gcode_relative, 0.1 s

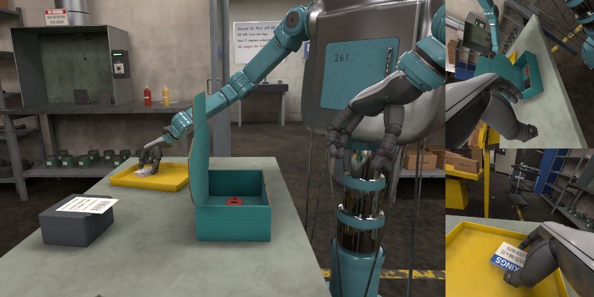R 461 -606 19, 42 11 -90, 24 -97 0, 29, tips 15 15 124, 15 75 125, 6 44 70. L 484 186 233, 36 -10 -93, 26 97 0, 60, tips 15 -10 125, 21 -84 125, 4 -85 125. Base. Camera 961 398 370, -64 -73 -25, -75 66 -2

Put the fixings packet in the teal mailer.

T1 G91 G1 X0.0 Y0.0 Z0.0 A0.0 B0.0 C0.0 S14.2
T1 M100 (middle) 0.0 0.0 -1.6
T2 G91 G1 X0.0 Y0.0 Z0.0 A0.0 B0.0 C0.0 S59.9
